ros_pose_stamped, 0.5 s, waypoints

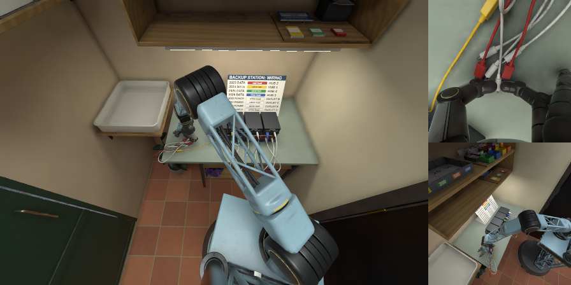R 558 573 5, 0 0 -100, 35 94 0, 5, tips 0 -17 156, 30 119 162, 0 11 158, -30 119 162. Base. Camera 8 224 899, 53 16 -83, 28 -96 0
pose: {position: {x: 0.5583, y: 0.5729, z: 0.0049}, orientation: {x: -0.180, y: -0.984, z: 0.000, w: 0.001}}
gripper: {position: 0.0046}
thumb: {thumb_x: 0.0000, thumb_y: -0.0170, thumb_z: 0.1565}
index: {index_x: 0.0303, index_y: 0.1193, index_z: 0.1618}
middle: {middle_x: 0.0000, middle_y: 0.0109, middle_z: 0.1575}
ring: {ring_x: -0.0303, ring_y: 0.1190, ring_z: 0.1621}
base: {forward: 0.0000, left: 0.0000, turn_left: 0.000}

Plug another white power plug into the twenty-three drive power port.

pose: {position: {x: 0.5587, y: 0.5724, z: 0.0039}, orientation: {x: -0.180, y: -0.984, z: 0.001, w: 0.001}}
gripper: {position: 0.0000}
thumb: {thumb_x: 0.0000, thumb_y: 0.0017, thumb_z: 0.1461}
index: {index_x: 0.0303, index_y: 0.1078, index_z: 0.1698}
middle: {middle_x: 0.0000, middle_y: -0.0165, middle_z: 0.1391}
ring: {ring_x: -0.0303, ring_y: 0.1074, ring_z: 0.1704}
base: {forward: -0.0001, left: 0.0000, turn_left: 0.000}
